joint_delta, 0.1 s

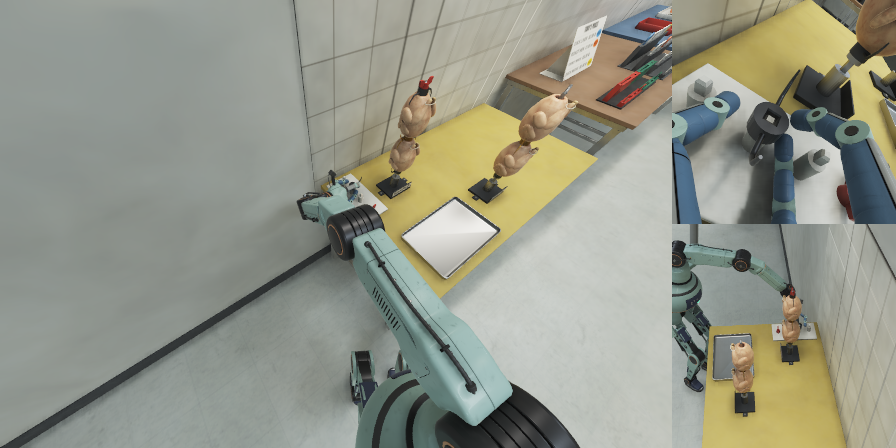R joints -27 79 47 -91 69 -139, 703 131 53, 65 -70 -30, -73 -68 0, 38, tips 0 -50 147, 13 8 147, -14 8 147. Torso joints 239. Base. Head 0 56. Camera 46 210 754, 56 0 -83, 0 -100 0

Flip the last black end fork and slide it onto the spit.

R499500501500499500501t500500500i500500501m501500500 B500500500
